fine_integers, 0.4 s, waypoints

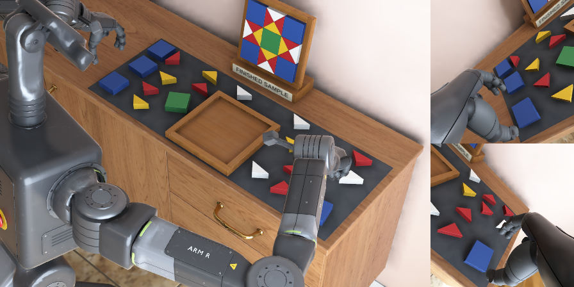R 546 -301 112, 0 0 -100, 93 36 0, 66, tips 15 7 124, 23 88 126, 6 88 125, -10 40 66, -22 39 60. L 425 356 124, 0 1 -100, -99 -16 0, 66, tips 15 -6 124, 24 -87 126, 6 -87 125, -10 -40 66, -22 -39 60. Camera -265 -959 1292, 43 54 -72, 78 -63 0
54627,-30102,11220,-17819,-25865,43,6618,1507,651,12441,2347,8755,12557,601,8781,12509,-975,4044,6613,-2158,3929,5986,42544,35562,12420,-23851,20362,31,6632,1504,-600,12444,2364,-8730,12558,585,-8734,12505,-968,-4047,6630,-2152,-3929,5985

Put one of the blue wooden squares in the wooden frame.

54923,-30045,10173,-17819,-25873,39,6611,1514,622,12441,2346,8689,12556,599,8722,12523,-976,4043,6567,-2100,3909,5976,43236,35908,7538,-23863,20366,36,6635,1519,-567,12443,2360,-8681,12556,583,-8688,12519,-969,-4045,6579,-2094,-3909,5974
